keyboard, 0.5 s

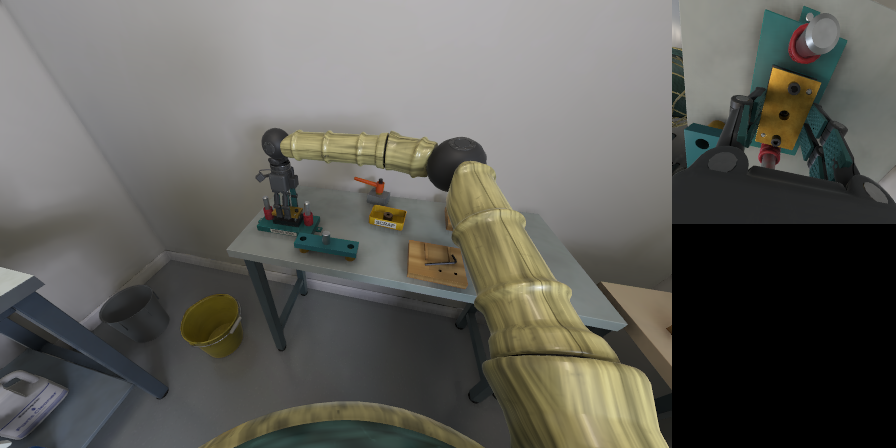R -175 454 668, 0 100 0, 23 0 97, 54. Camera 1384, 0 62 79, 100 0 0

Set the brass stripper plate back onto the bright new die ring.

> f8 x10
